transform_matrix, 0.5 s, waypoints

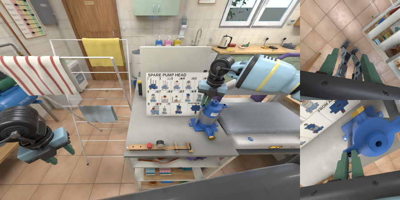R 471 -366 196, 0 0 -100, -48 -88 0, 8. L 319 297 141, 1 -1 -100, 48 -88 1, 48. Base. Head -8 40. Camera 105 -13 566, 76 -11 -64, -15 -99 0
right matrix: 0.877 -0.480 0.004 0.471 -0.480 -0.877 0.001 -0.366 0.003 -0.003 -1.000 0.196; gripper: 0.008
left matrix: 0.878 0.479 0.006 0.319 0.479 -0.878 -0.007 0.297 0.002 0.009 -1.000 0.141; gripper: 0.048
base: 0.000 0.000 0.000
head: -0.148 0.699

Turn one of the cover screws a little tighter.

right matrix: -0.092 -0.996 0.002 0.471 -0.996 0.092 -0.003 -0.365 0.003 -0.003 -1.000 0.195; gripper: 0.000
left matrix: 0.878 0.478 0.006 0.319 0.478 -0.878 -0.008 0.297 0.001 0.010 -1.000 0.141
